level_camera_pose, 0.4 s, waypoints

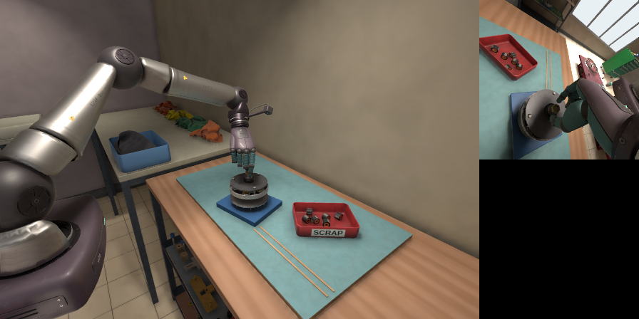R 16 350 703, 0 100 0, 14 0 -99, 17, tips 14 24 124, 15 70 126, 7 43 72, -10 40 64, -22 39 58. Base. Camera 502, -1 41 91, 100 3 0
R504587426500600500514500401017t500500500i500500500m500500500r500500500l500500500 B500500500

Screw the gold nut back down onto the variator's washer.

R505588425500600500517500402017m499501502r500500502l501500502
